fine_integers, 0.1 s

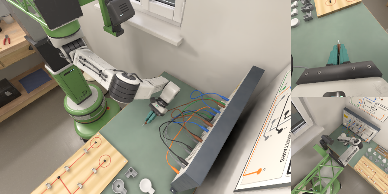R 741 72 909, -14 -75 -64, -98 18 0, 10. Base. Camera 994 -226 1691, -39 43 -81, 76 65 -2
74060,7151,90863,15243,-18239,7091,996,0,0,0

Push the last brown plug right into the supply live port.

74604,9772,96825,17152,-16920,7980,0,12,4,1
